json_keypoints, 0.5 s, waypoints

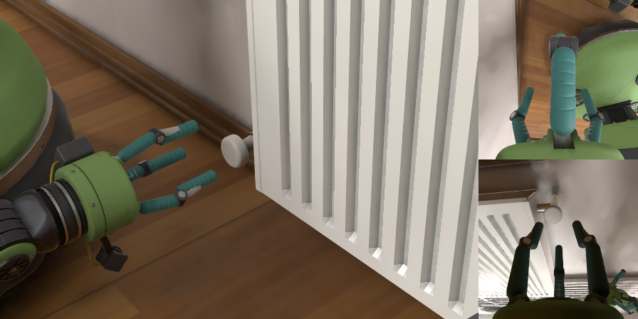R 457 -21 155, 71 71 0, -62 62 -47, 54. L 331 113 365, 0 0 -100, 0 -100 0, 102. Camera 634 -749 633, -14 83 -55, 99 13 -5
{"right": {"points": [372.1, -105.9, 154.8, 480.1, -44.3, 172.4, 434.0, 2.0, 137.3]}, "left": {"points": [331.0, 113.1, 485.0, 331.0, 52.2, 365.0, 331.0, 174.2, 365.0]}}

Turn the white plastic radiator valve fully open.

{"right": {"points": [420.4, -70.6, 141.2, 528.4, -8.8, 158.6, 482.2, 37.3, 123.4]}}
